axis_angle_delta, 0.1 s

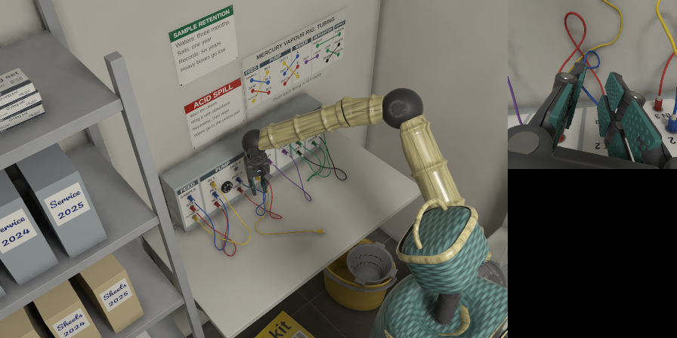R 838 -115 165, 7 -4 -100, 49 87 0, 26. Base. Camera -166 687 1539, 56 -44 -71, -67 -74 -7

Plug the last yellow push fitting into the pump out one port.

position: -1.8 -0.3 -0.3; rotation: 0.03 0.04 -1.00 9.5
base: 0.0 0.0 0.0
